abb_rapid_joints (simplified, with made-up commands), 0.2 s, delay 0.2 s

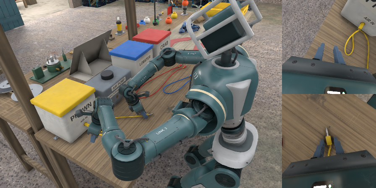R joints 89 -10 -112 63 -71 94 21, 404 36 18, -29 -32 -90, -75 67 0, 30. L joints 119 76 -122 117 -105 72 -118, 453 374 130, 36 11 -93, 31 -95 1, 30. Torso joints 362. Base. Camera -108 785 816, 47 -66 -58, -84 -53 -7
T_ROB_R: MoveAbsJ [89.0,-9.8,-112.1,62.6,-70.9,94.0,21.3], v10, fine, tool0;
T_ROB_R: g_MoveTo 30.4;
T_ROB_L: MoveAbsJ [119.0,75.9,-121.6,117.4,-104.6,72.3,-118.5], v10, fine, tool0;
T_ROB_L: g_MoveTo 30.4;
Set_torso [362.3];
Set_base [0.0,0.0,0.0];

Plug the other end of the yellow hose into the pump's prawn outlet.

T_ROB_R: MoveAbsJ [88.6,-10.0,-112.3,62.2,-71.1,93.8,21.2], v10, fine, tool0;
T_ROB_L: MoveAbsJ [118.9,75.8,-121.6,117.3,-104.5,72.2,-118.5], v10, fine, tool0;
Set_base [0.1,0.0,0.0];
